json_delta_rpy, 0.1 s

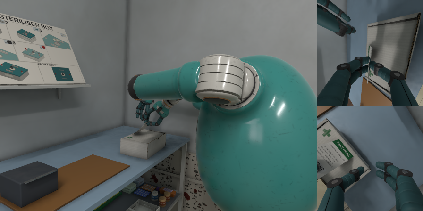R 610 -226 156, 20 19 -96, 88 -46 9, 25, tips 0 -22 145, 12 21 146, -12 21 146. L 501 -147 152, 68 3 -73, -73 -13 -68, 0, tips 0 5 144, 12 -7 146, -12 -8 146. Base. Camera -129 742 398, 54 -83 -14, -84 -55 5

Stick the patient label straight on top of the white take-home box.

{"right": {"position": {"x": -4.5, "y": 11.6, "z": -2.5}, "rotation": {"roll": 0.0, "pitch": 0.0, "yaw": -3.7}, "grip": 0.21}, "left": {"position": {"x": -4.5, "y": -0.8, "z": -6.6}}}
